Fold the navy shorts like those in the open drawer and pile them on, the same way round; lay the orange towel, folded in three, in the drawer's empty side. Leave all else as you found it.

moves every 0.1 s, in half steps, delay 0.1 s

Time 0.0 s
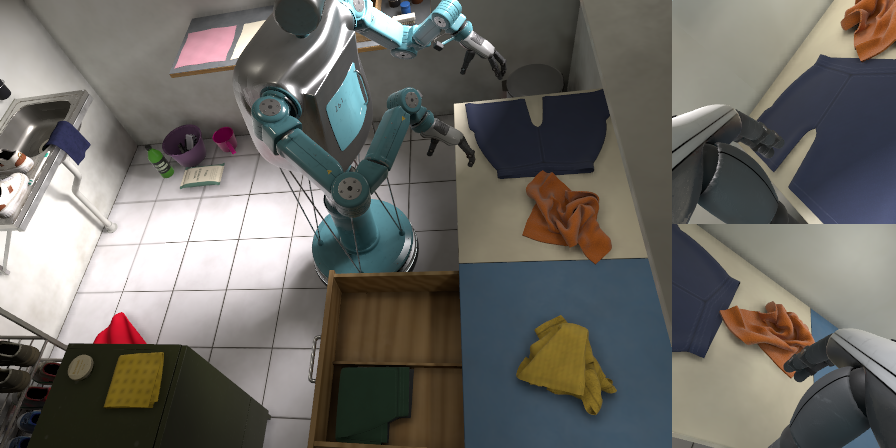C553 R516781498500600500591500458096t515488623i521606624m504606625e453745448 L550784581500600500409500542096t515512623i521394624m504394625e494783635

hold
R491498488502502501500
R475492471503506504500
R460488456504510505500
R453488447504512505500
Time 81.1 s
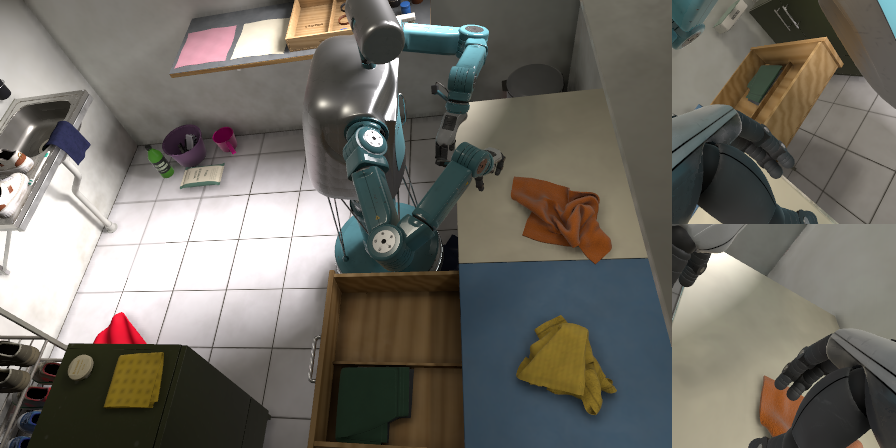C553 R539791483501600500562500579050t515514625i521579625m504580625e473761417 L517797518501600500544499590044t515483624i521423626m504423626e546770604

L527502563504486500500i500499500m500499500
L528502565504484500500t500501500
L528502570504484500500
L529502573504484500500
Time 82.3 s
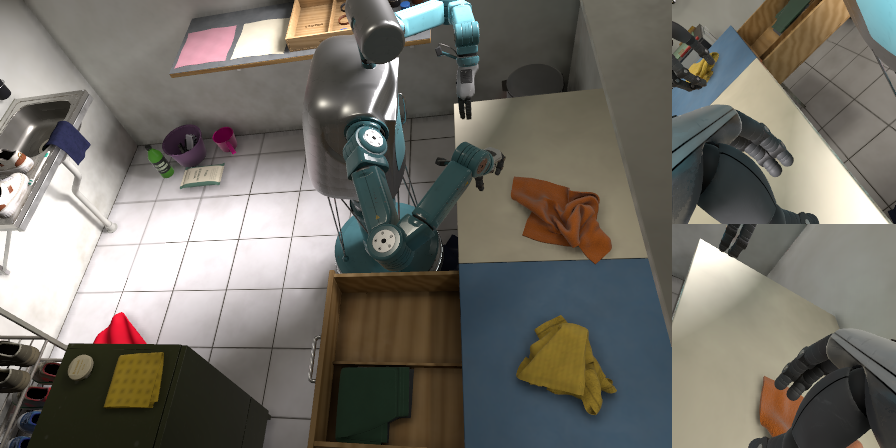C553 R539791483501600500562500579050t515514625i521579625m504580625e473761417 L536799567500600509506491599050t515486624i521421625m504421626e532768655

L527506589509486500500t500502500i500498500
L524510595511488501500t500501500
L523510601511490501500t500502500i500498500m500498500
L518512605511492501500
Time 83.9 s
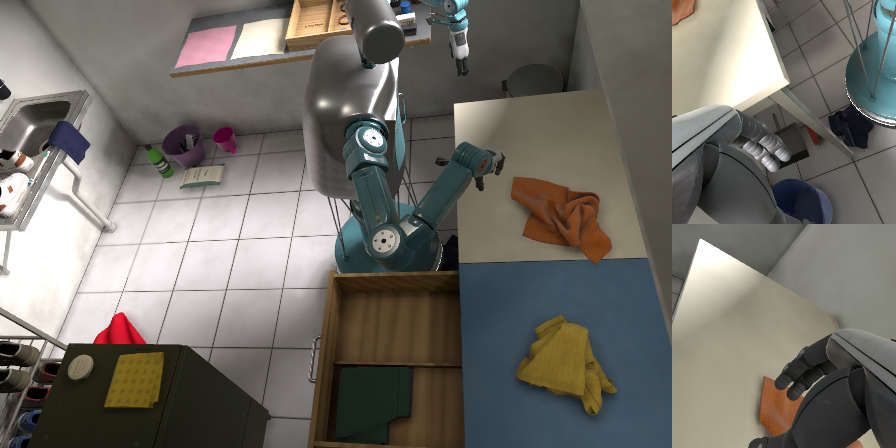C553 R539791483501600500562500579050t515514625i521579625m504580625e473761417 L535818639492594533480466592064t515492624i521414626m504414626e481750686

L465558540504494500500t500502500i500498500m500498500
L462560536504496500500e470490502
L462560532506496501500t500502500i500498500m500498500e479496500
L463558526504496500500
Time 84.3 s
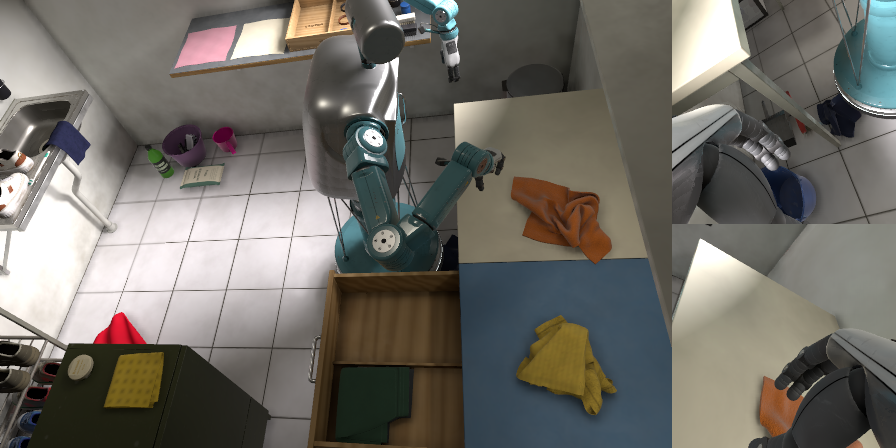C553 R539791483501600500562500579050t515514625i521579625m504580625e473761417 L528830646491593536477463590067t515494624i521412626m504412626e476748687

L464552521504496502500
L477530513
hold
hold
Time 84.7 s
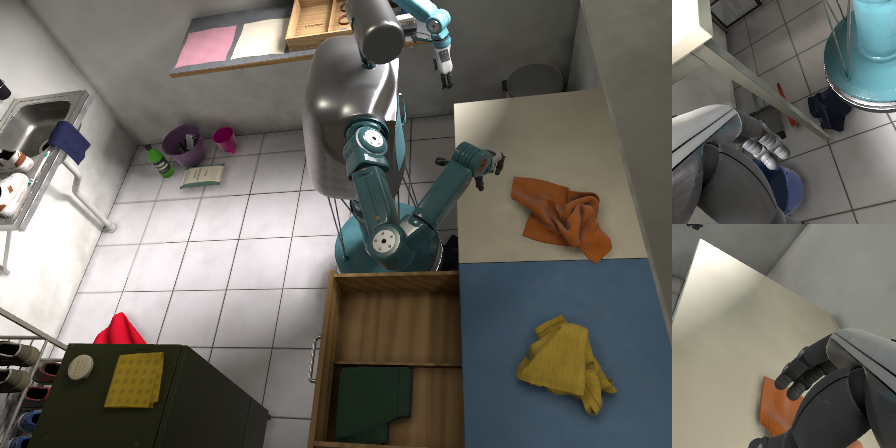C553 R539791483501600500562500579050t515514625i521579625m504580625e473761417 L522838650489592538475461589069t515495624i521411626m504411626e474747687

hold
hold
L493522501498498499500t500501500i500499500m500499500
L485546503496498498500t500502500m500498500
L480560503496500500500
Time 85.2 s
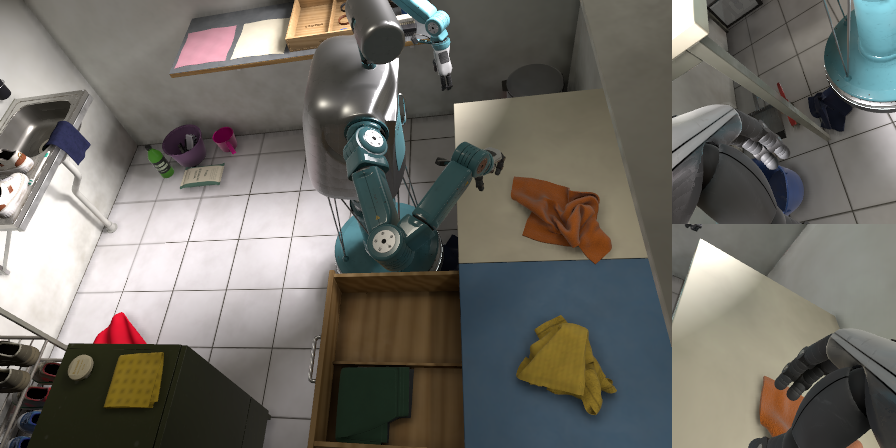C553 R539791483501600500562500578050t515514625i521579625m504580625e473761417 L520843650489593536474462589070t515496624i521410626m504410626e474747687

L480562503495500497500t500502500i500498500
L478566502495500497500m500499500
L477570501494500499500t500502500i500498500m500498500
L476574498494500499500
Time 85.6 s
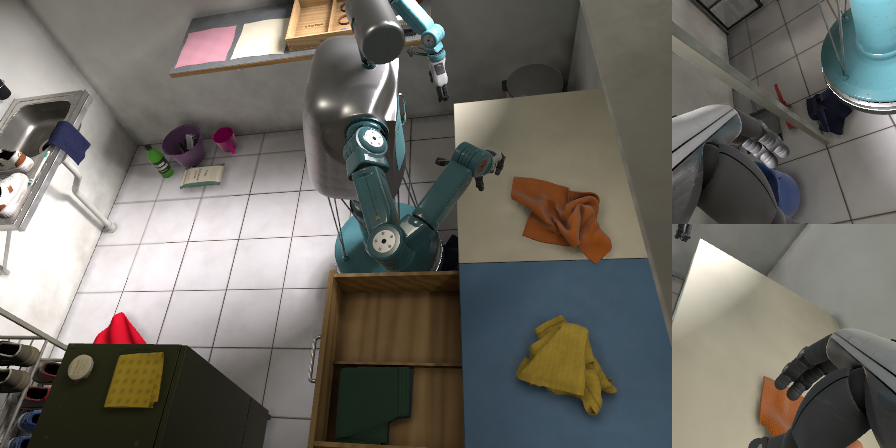C553 R539791483501600500562500579050t515514625i521579625m504580625e473761417 L516857650490594533474466590074t515497624i521408626m504409626e478752687

L477578497493500496500t500502500i500498500m500498500
L478580495493500496500
L481580494492500498500t500502500i500498500m500498500
L484582491492500498500
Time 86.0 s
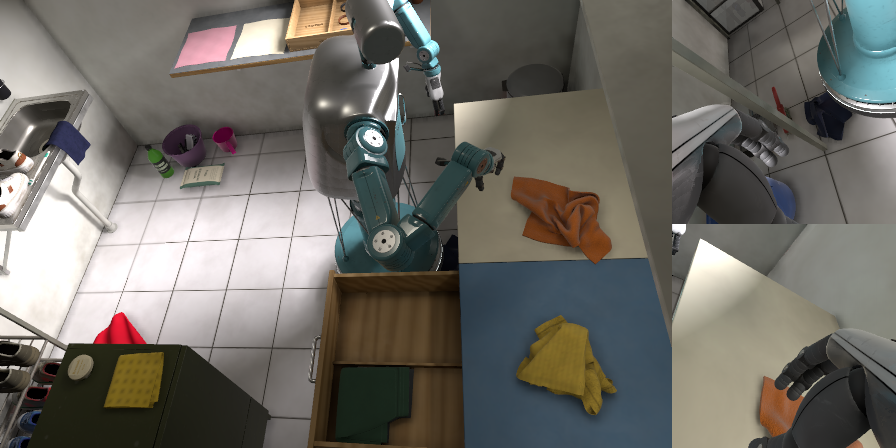C553 R539791483501600500562500579050t515514625i521579625m504580625e473761417 L511874649492596527474472592078t515499624i522406626m504407626e484761686

L486582488493500496500t500502500i500498500m500498500
L487582486495498497500
L491580484495498497500t501502500i500498500m500498500
L492580482492498498500
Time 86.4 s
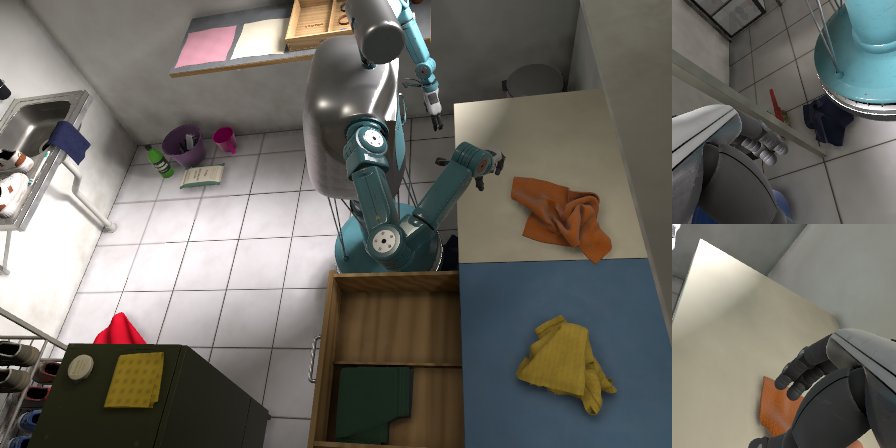C553 R539791483501600500562500578050t515514625i521579625m504580625e473761417 L509892646493597522472477593082t515502624i522404626m504405626e489775682

L492580482492498498500t500502500i500499500m500498500
L490580481493498496500
L489578478493498496500t500502500i500499500m500498500
L487574477493498496500t500501500
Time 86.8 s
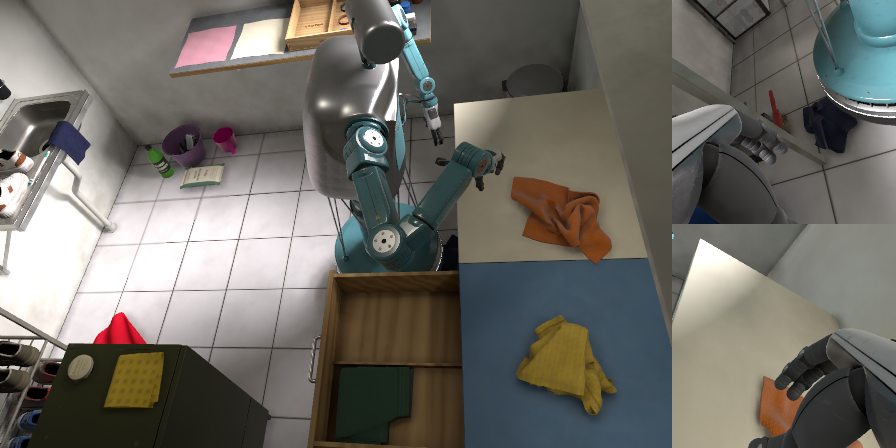C553 R539791483501600500562500579050t515514625i521579625m504580625e473761417 L507907642494598517470482594085t515504624i522403626m504403626e485788677

L487570477495498497500t500501500i499498500e468572451
L490566476495498497500e477566446
L492562477495498497500t500501500m500499500e479562443
L489558478495498497500e481558442
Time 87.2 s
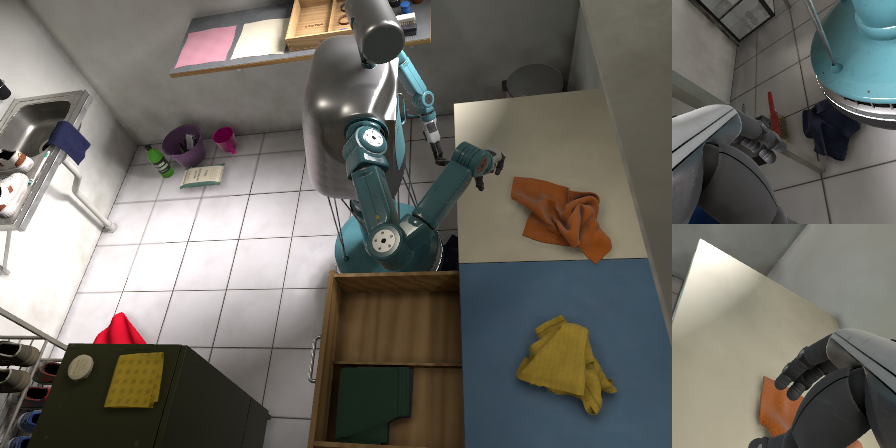C553 R539791483501600500562500578050t515514625i521579625m504580625e473761417 L504924636496599512468488594088t515505624i521401626m504402626e477808664

L491552479
L496532486498500499500
L500512496
hold
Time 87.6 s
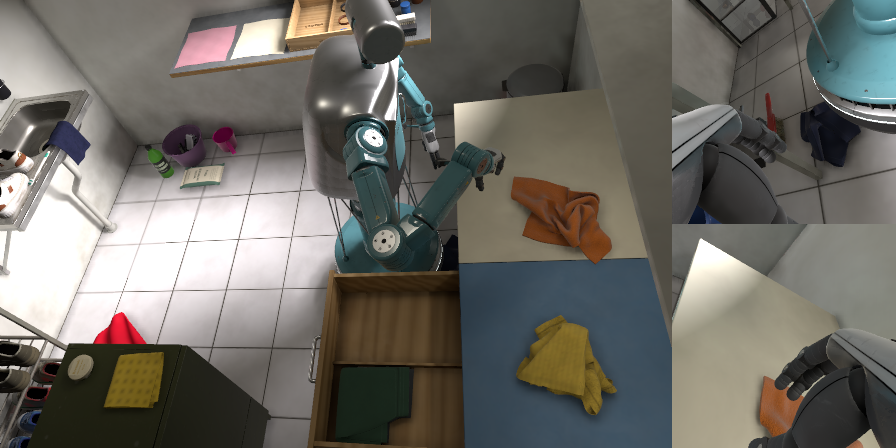C553 R539791483501600500562500579050t515514625i521579625m504580625e473761417 L503931633496599509468490594089t515506624i521401626m504401626e475814656

L500500500
R500498500 Lt500501500i500499500m500499500
R499488502500506500500 L496504498504498500500
R500474504500512500500 L492508493506496501500m500498500
R498462508500516500500 L490510490507494504500m500499500
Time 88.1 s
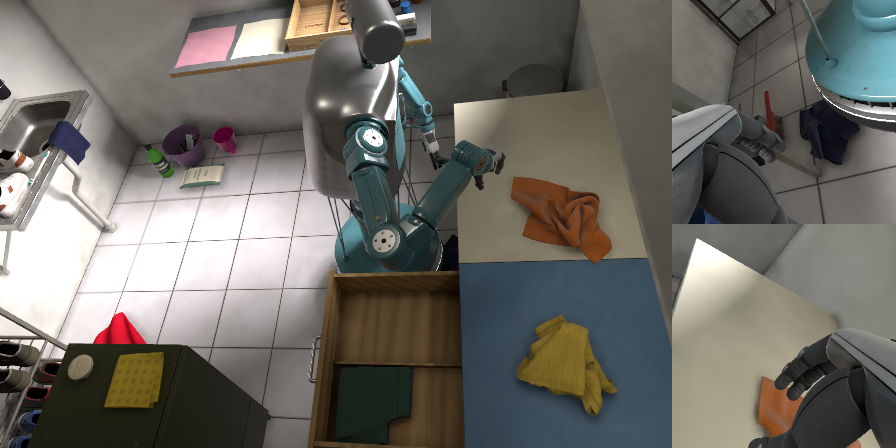C553 R539790483501600500564500577050t515514625i521579625m504580625e473761417 L503932633496599512467488594091t515507624i521400626m504400626e475815655

R500458509500516500500 L488510489509494505500t500501500i500499500m500499500
R500458509500518500500 L490512490509494505500
R498456508500518500500 L488514489509494505500t500501500i500498500m500498500
R498452508500520500500 L487514486511492506500
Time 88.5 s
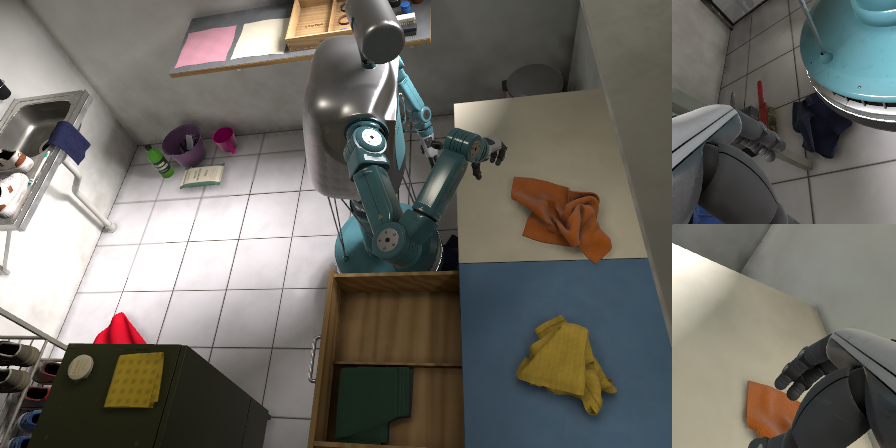C553 R539779485501600500574500567051t515514625i521579625m504580625e478760418 L500935630492598518463480591094t515508624i521398625m504399626e477815654

R500450509500520500500 L487514486511492506500t500501500
R499450511500520500500 L487514486511492506500
R497450510500522500500 L486514488511494506500t500502500i500499500m500498500
R498450508500522500500 L487514486511494506500
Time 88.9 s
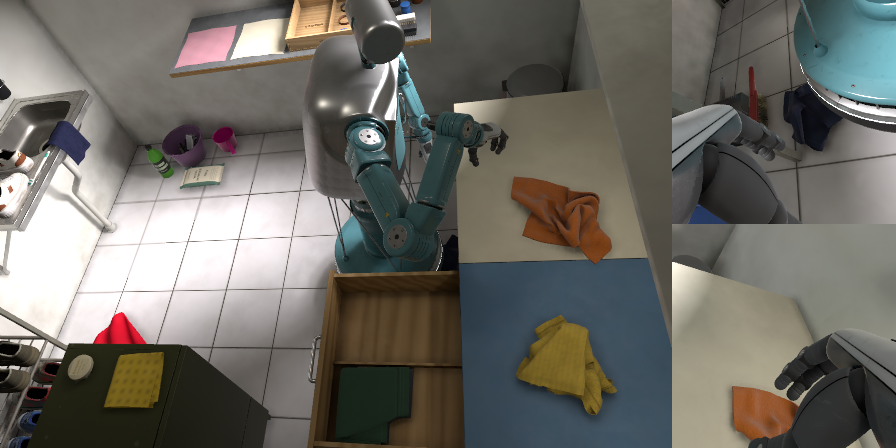C553 R538770487501600500583499556051t515514625i521579625m504580625e484759420 L497937628487596524459472587096t515509624i521398625m504398626e480816653

R500450509500520500500 L486516488511492506500i500498500
R499450511500520500500 L486516488511492506500t501501500
R499450511499520502500 L487514491511492506500i500498499m500499500
R500452509499520502500 L489514492511494506500
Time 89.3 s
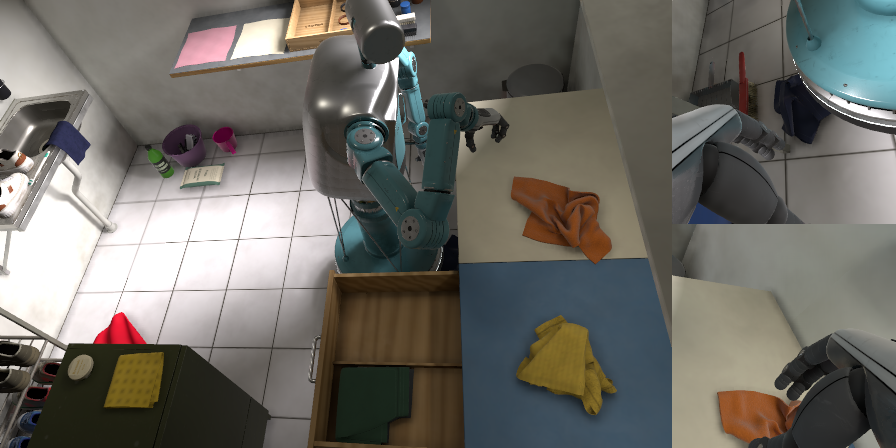C553 R538758489500600500591500541051t515514625i521579625m504580625e496753424 L494941625481593532455463581096t515510624i521396625m504396626e490817647

R500454509500520500500e527458517 L487514491511494506500t500501500
R498456508500518500500e514450512 L488514489511494506500t500501500i500499500m500499500
R498458508500518500500e507450508 L490512490512494504500t500501500m500498500
R498462508500516500500e506454510 L491512491510494503500i500499500
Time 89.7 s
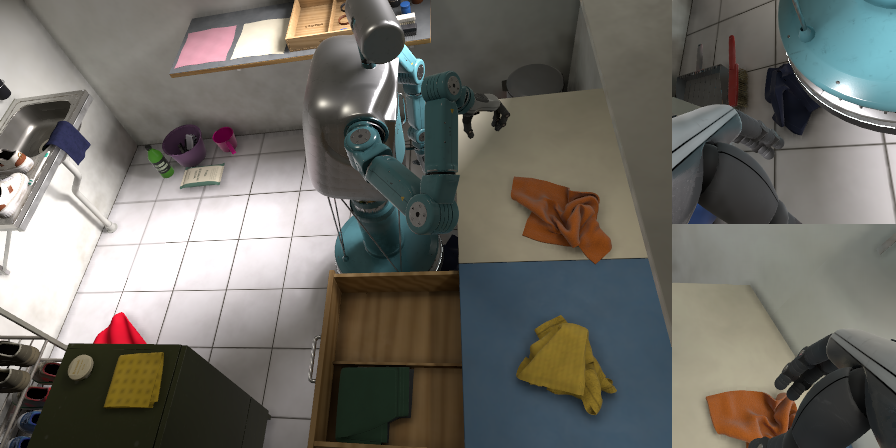C553 R538748491500600499596500527051t515514625i521579625m504580625e500743427 L491943624477590538453456576096t515511623i521394624m504395626e495819640

R499466506500514500500e502458508 L490510493507496504500t500501500
R498478504500508500500e498472504 L494506494505498503500
hold
hold
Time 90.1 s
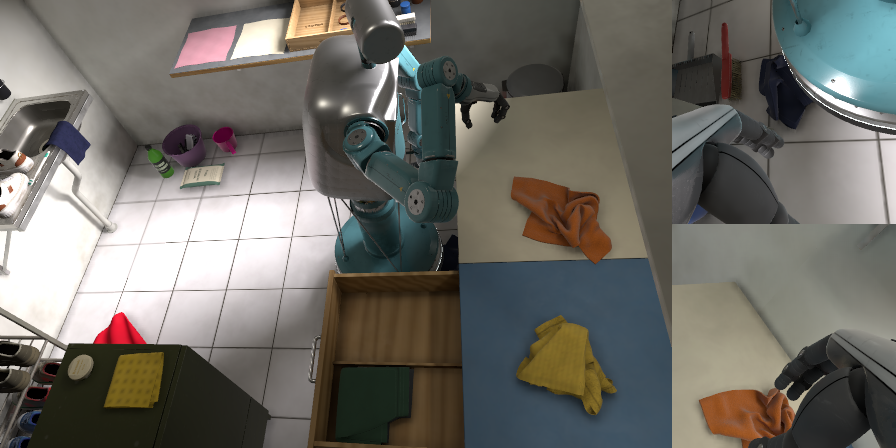C553 R537743492500600500598500521051t515514625i521579625m504580625e500738429 L490945623474588541452452573096t515512623i521394624m504394626e496821636

hold
B496500500
B485500500
R497498501 B470500500
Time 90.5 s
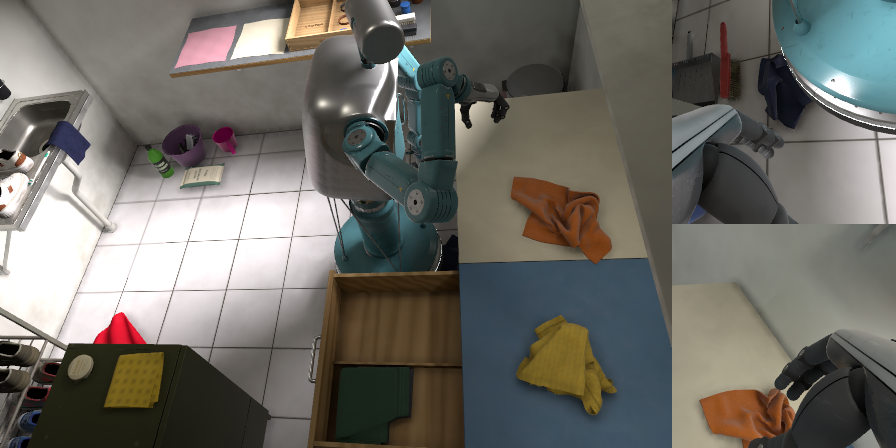C553 R536744492500600500598500521051t515514625i521579625m504580625e497737429 L487945623474587541452452573096t515512623i521394624m504394626e494821636

B457500500
B453500500
B459500500
B473500500
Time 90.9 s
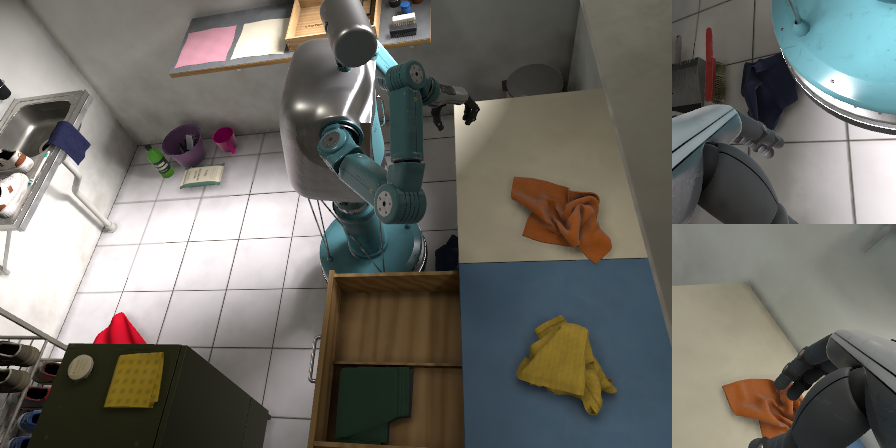C553 R515743494500600500598500521051t515514625i521579625m504580625e479737431 L468945625474588541452452573096t515512623i521394624m504394626e475821638

hold
hold
hold
hold
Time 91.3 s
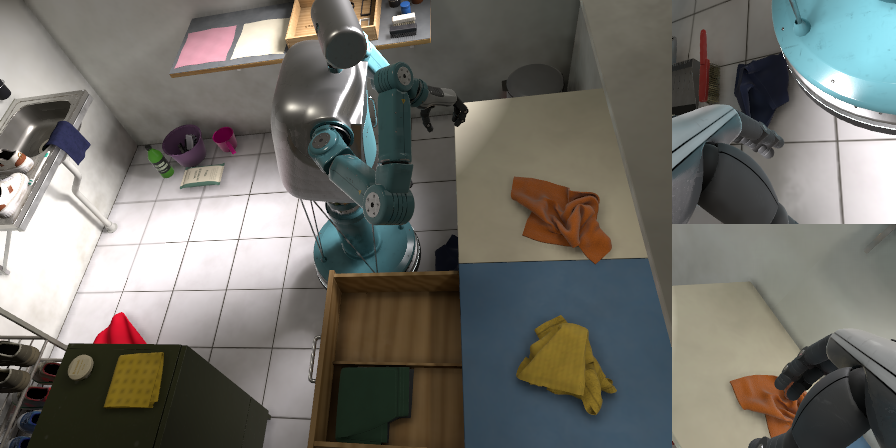C553 R514744494500600500598500521051t515514625i521579625m504580625e476737431 L466945625474588541452452573096t515512623i521394624m504394626e473821638

hold
hold
hold
L501500498
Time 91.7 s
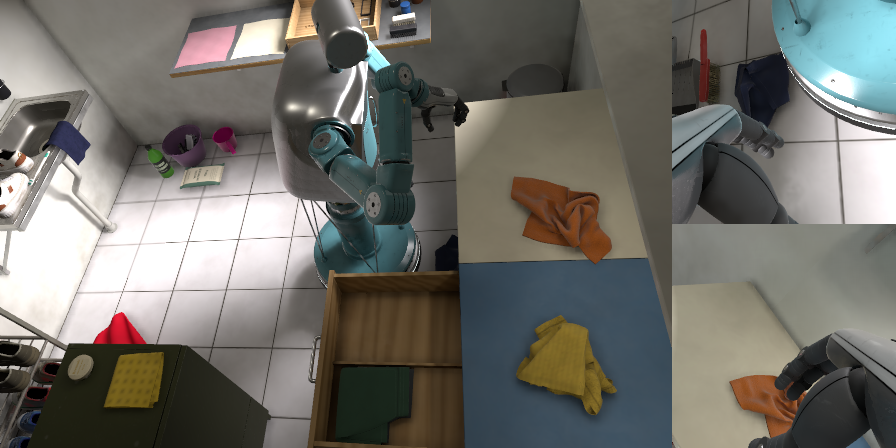C553 R514743494500600500598500521051t515514625i521579625m504580625e477737431 L466945625474588541452452573096t515512623i521394624m504394626e473821638

L502500492498498499500
L502500483496494500500
L504500472492488498500
L506500460490484497500
